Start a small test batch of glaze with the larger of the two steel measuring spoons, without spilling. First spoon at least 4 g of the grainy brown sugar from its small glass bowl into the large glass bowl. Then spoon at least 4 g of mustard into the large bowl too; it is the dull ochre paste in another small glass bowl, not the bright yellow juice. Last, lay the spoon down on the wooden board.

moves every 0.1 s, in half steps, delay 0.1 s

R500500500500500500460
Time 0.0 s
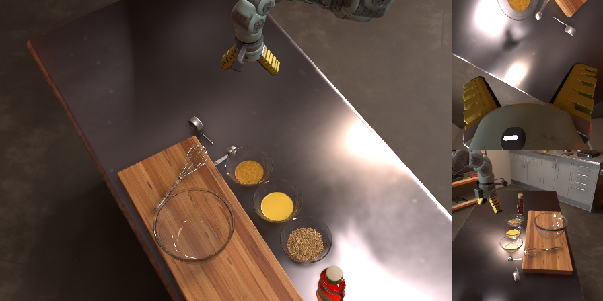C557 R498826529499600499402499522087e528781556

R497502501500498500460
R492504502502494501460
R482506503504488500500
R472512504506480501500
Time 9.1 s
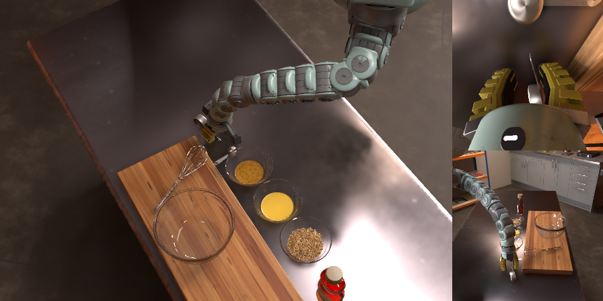C557 R471902533483597518427500432034e512828513

R499502497498498499500
R500502496500494500500
R500502493500492500500e493490496
R499502490500490500500e487488494
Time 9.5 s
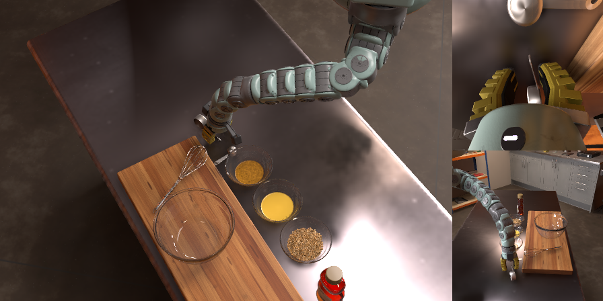C557 R471903532483597517428500430030e511828513

R499502490500492500500e491492495
R501504494500494500500e497494498
R500506496500496500500e494498499
R499508497e490498501
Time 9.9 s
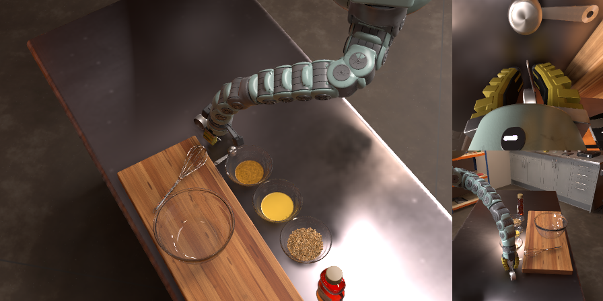C557 R471903530482597516432500426017e510826512

R503510499e490502501
R502510501e492504502
R502512501e493504503
R502500501500500500496e501504498
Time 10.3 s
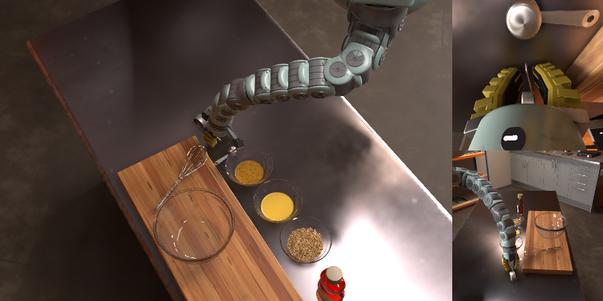C557 R471905530482597516433500426017e508825512

Re507506497
hold
hold
hold
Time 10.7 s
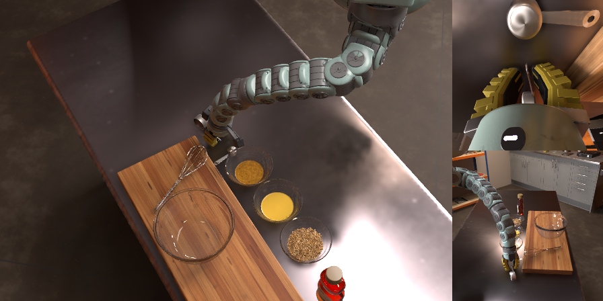C557 R471905530482597516433500426015e509826512

hold
R500500500501500498485
hold
hold
hold
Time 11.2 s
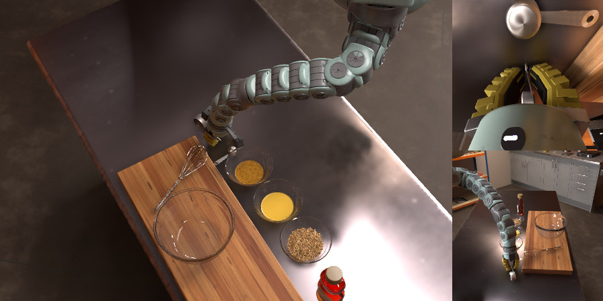C557 R471904530483597516433500426004e509826512

hold
R502502501
hold
hold
hold
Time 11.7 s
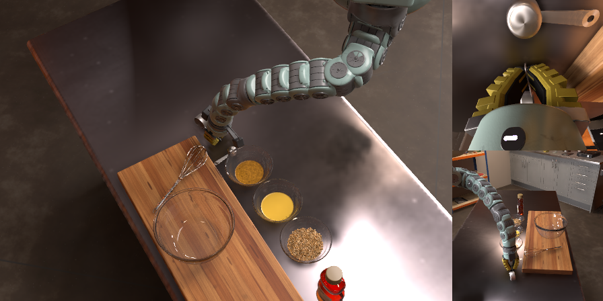C557 R471904530483597516433501426000e509826512

Re507506500
Re517516499
Re519520500
R497500501e515516502
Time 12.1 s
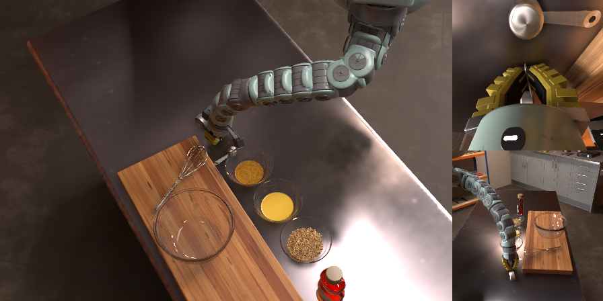C557 R471905530483597516433501426001e510827512

Re516518505
R497500498e517518506
R497500498501498503500e519520507
R498500499e515518509
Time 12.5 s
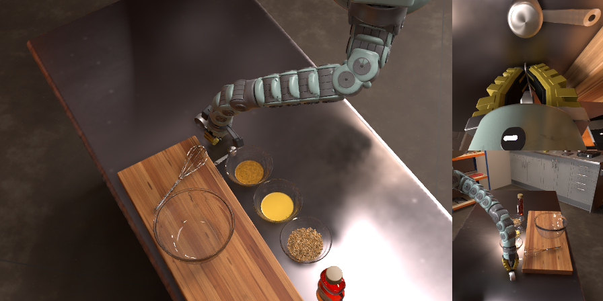C557 R471905530483597516433501426000e513831513

Re511516512
Re511518516
Re510518518
R498500499e509514520
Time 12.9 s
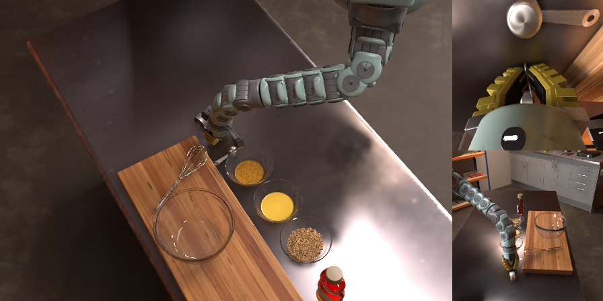C557 R471905530482597517433501426000e517836517

Re508512521
R500500500e508512526
Re506512528
R500500500e503510525
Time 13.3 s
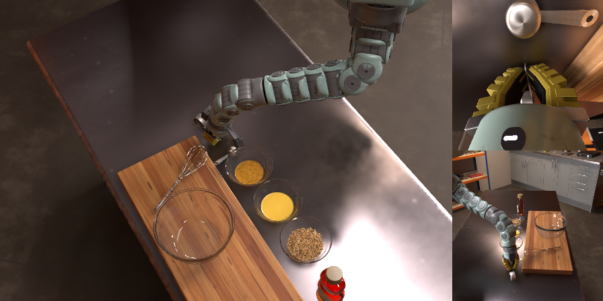C557 R471905530482597517433501426000e518838520

Re502510527
R503502499e502510527
Re502508523
Re500508519
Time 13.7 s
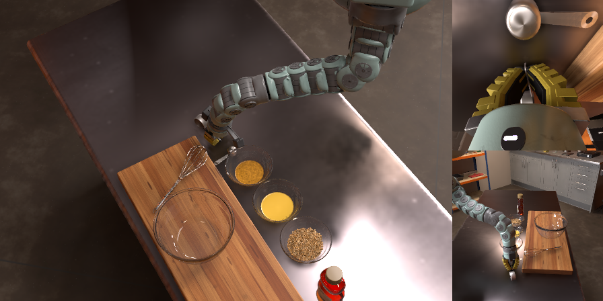C557 R471905530482597517433501426000e519840526

R502502501e501510517
Re500510514
hold
R498500499498500499500e499508509
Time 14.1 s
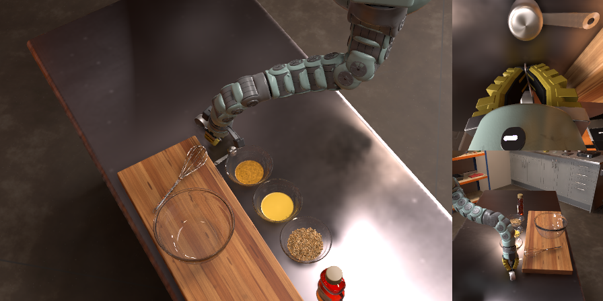C557 R471904530482597517433500426000e519842530

R500490496
R503474492498502499500
R508454484497504498500
R509438477494506499500
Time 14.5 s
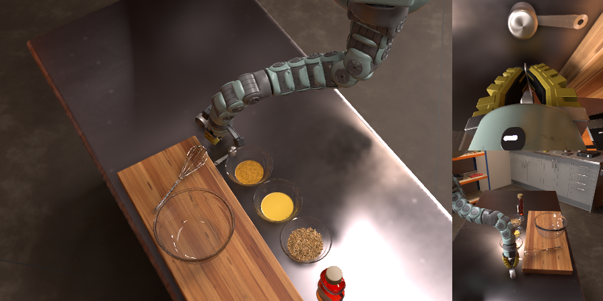C557 R471901529483597516432500426000e519842531

R513432463492510502500
R515440448489514507500
R519456432484516514500
R522470419480518518500e519526493
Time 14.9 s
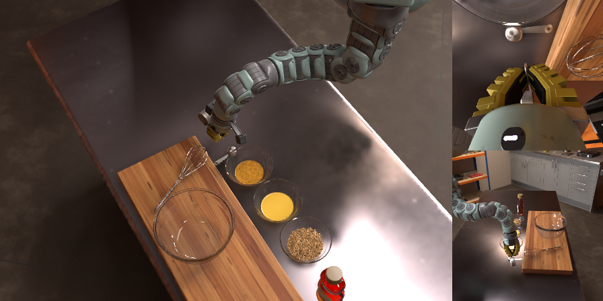C557 R474887520479597511427492432000e520836536

R523478413476520523500e524536484
R518472410474522526500
R523476410478522524500
R522478415478522524500
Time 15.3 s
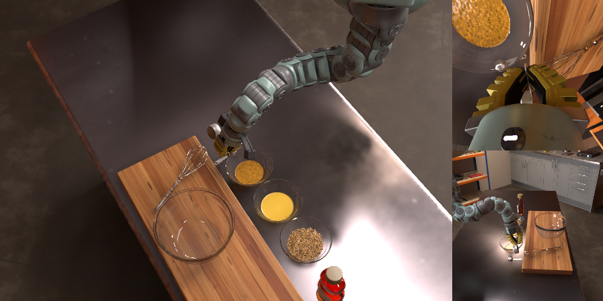C557 R480881500462593499421467448000e526841531

R522476412477520526500
R519474416477520526500
R522472415478520524500
R523474418476520523500
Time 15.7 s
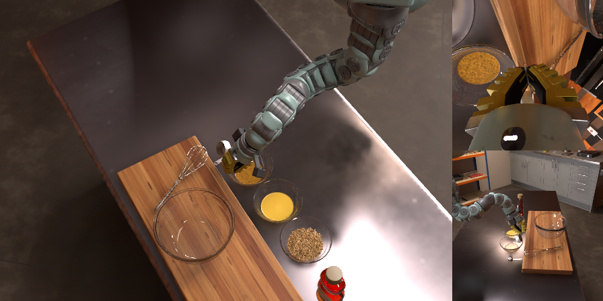C557 R484876482445583491423446468000e531844522

R526476420474518519500
R533476420470514514500
R540476421467510508500
R543478423462508505500
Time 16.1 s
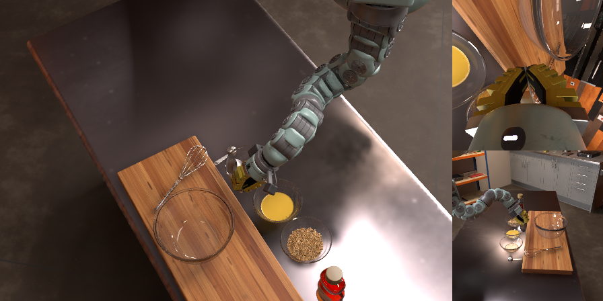C557 R491871464435574481426433489000e537846512

R545480424461508502500
R545480427463508503500
R544480429464508501500
R542482436464508497500
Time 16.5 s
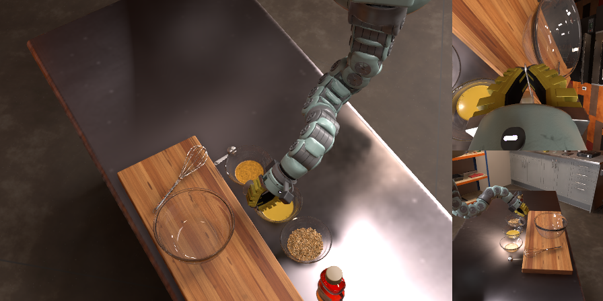C557 R500867451433567468427432510000e542848506

R537482452467506489500
R530482467469504481500
R526484476471504475500
R525486478472504473500
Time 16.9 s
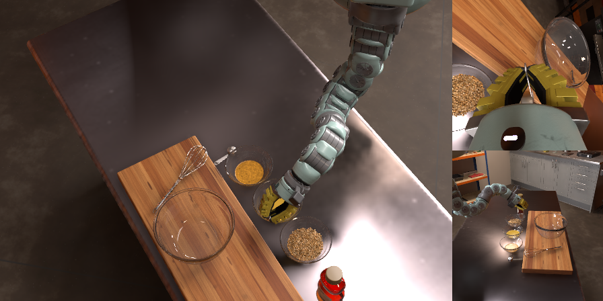C557 R508863440439564454421447530000e548849500

R524488480473504471500
R522490483475504473500
R522492483474504474500
R522492483472504473500
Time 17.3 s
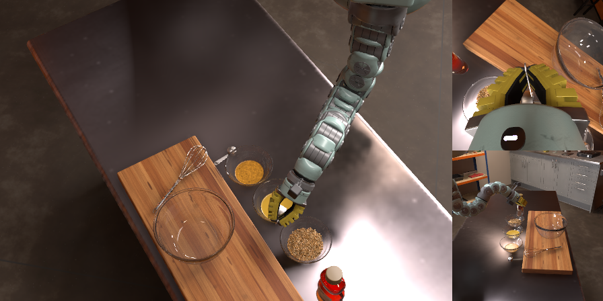C557 R512860437449565444414468540000e550850499

R522492483473504471500
R521496485475504473500
R520506487476506471500
R515516491477508469500
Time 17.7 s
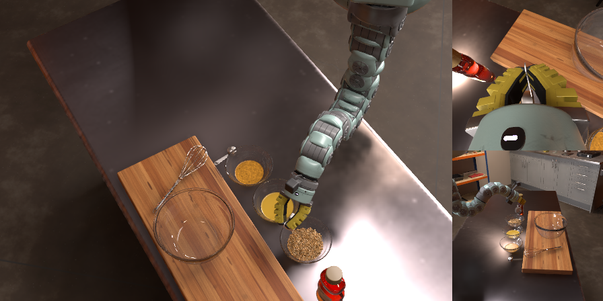C557 R517859433460562433412494547000e554851498

R511524493480508468500
R511534497483508466500
R510540499483508466500
R510540499485508467500
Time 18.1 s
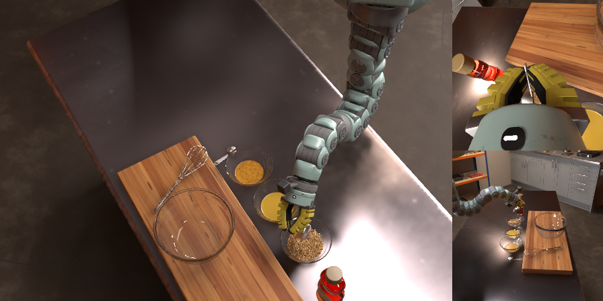C557 R519865432471561426417523551000e558853499

R510538499486508470500
R509532501488506474500
R506524501493504481500
R503514499495502490500
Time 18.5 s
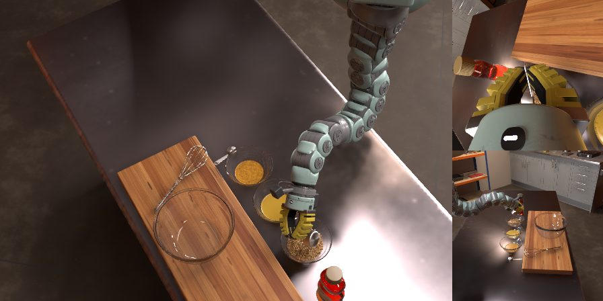C557 R521873432480558421427545551000e561857500

hold
hold
hold
R502506501501500498500
R501516503499500497500
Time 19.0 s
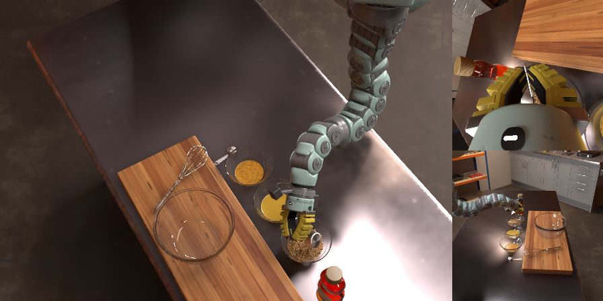C557 R521874432481557420428547551000e561857501

R500530504496500495500
R500540504494500494500
R499542506496500495500
R496538510
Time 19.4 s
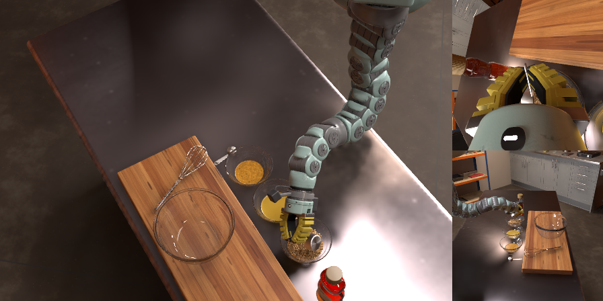C557 R521880432483556419430550550000e561859502

R492530509502500501500
R490520508506500506500
R491510506510500514500
R495504504515500521500
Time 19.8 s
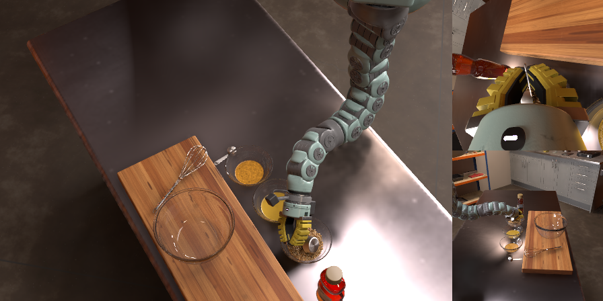C557 R520886434482557420429549550000e560862505

R498500503520500529500
R497498501522500533500
R501500498522500533500
R501498498522500533500
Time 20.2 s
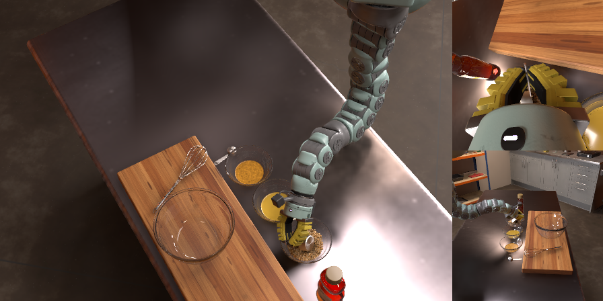C557 R519887434470563429421525556001e563861503

R504498498524500534500
R504498498524500534500
R507498497522498533500
R507500497522498533500
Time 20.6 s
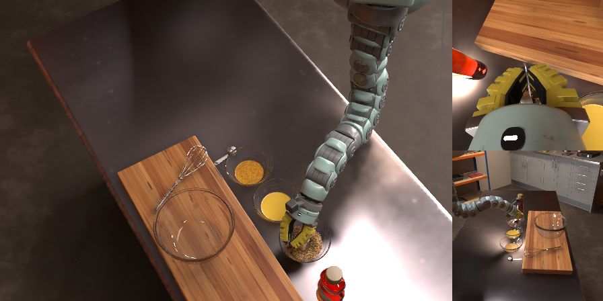C557 R520886434456565438418500558001e566860500

R507502497524500534500
R507502497524500534500
R507504497522500533500
R505504496522500533500
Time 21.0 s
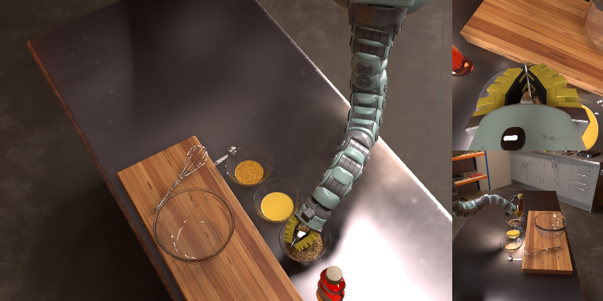C557 R522886433440562450422468554001e571860497

R506504494522500533500
R508504495522500533500
R508504495523500531500
R509504494523500531500
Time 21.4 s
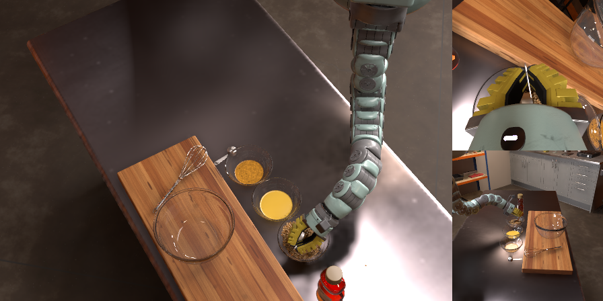C557 R524887431427554458431446548000e573861494

R510500492522500533500
R512496491522500533500
R515490491522500533500
R518480486520500532500
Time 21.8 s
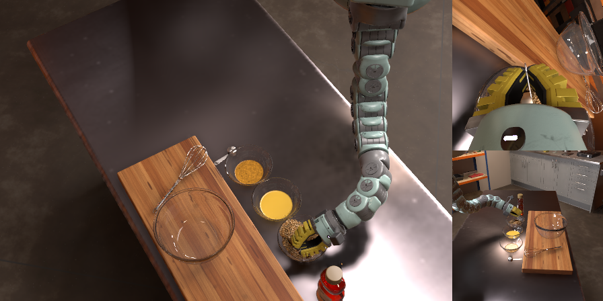C557 R526887430416542467447424537000e575862489

R520468482519502530500
R522458480518502528500
R514450481518500528500
R502448485519500530500
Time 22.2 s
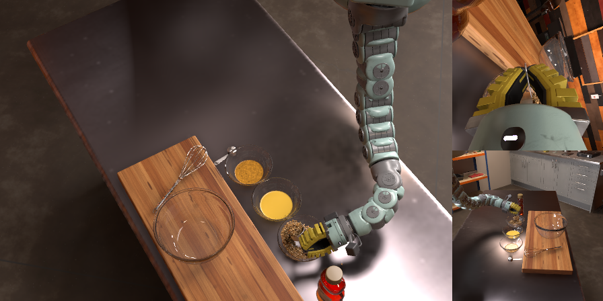C557 R530881427408527472466409525000e580859482

R490450489518500528500
R483450489516500524500
R464456494511500516500
R445462501505500510500
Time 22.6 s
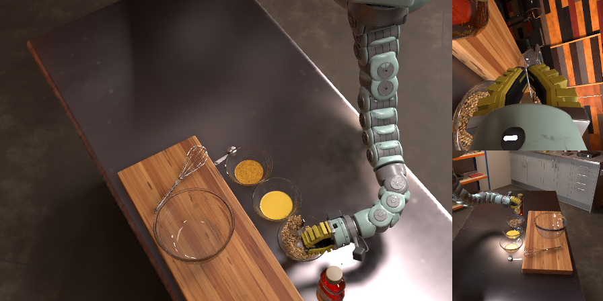C557 R529870424404511474485402513000e581857478

R431466505
R430468503
R427470504502500501500
R428474507
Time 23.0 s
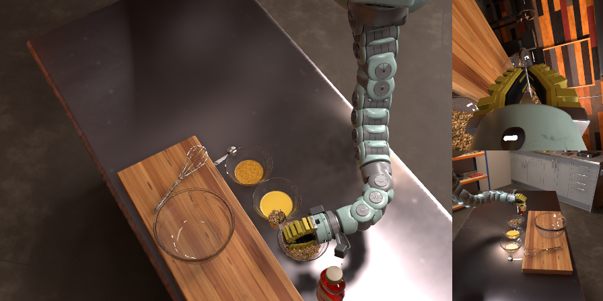C557 R514862424404508475489401511000e569855479

R427482504
R424490505
R421496505
R421498505
